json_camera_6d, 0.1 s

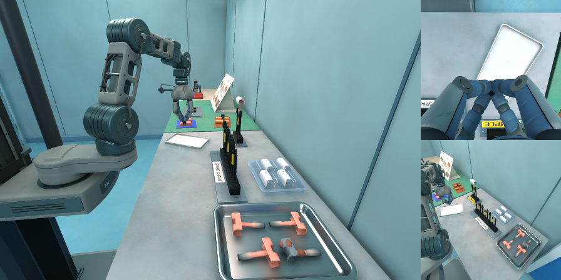R -129 -109 966, 0 91 41, 65 -31 69, 5, tips 0 -11 158, 12 0 157, 0 14 158, -12 0 157. Base. Camera 435, 0 -92 -40
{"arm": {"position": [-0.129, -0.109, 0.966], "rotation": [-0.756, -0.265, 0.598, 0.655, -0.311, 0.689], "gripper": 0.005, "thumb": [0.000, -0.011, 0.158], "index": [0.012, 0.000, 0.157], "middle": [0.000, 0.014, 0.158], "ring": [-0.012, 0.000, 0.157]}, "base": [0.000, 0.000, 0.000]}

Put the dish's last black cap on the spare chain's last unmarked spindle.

{"arm": {"position": [-0.107, -0.106, 0.910], "rotation": [-0.756, -0.263, 0.599, 0.655, -0.304, 0.692], "gripper": 0.000, "thumb": [0.000, 0.002, 0.151], "index": [-0.006, 0.000, 0.147], "middle": [0.000, -0.006, 0.147], "ring": [0.004, 0.000, 0.147]}, "base": [0.000, 0.000, 0.000]}
